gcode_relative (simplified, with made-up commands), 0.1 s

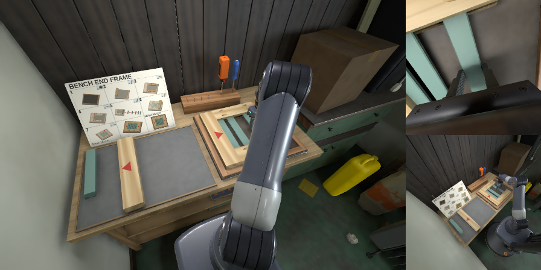R 502 -339 50, 1 0 -100, -1 -100 0, 38. Base. Head -20 49. Camera 15 125 680, 62 -23 -75, -35 -94 0

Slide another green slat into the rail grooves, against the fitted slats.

G91 G1 X0.6 Y11.8 Z0.1 A0.0 B0.0 C0.0 S0.6
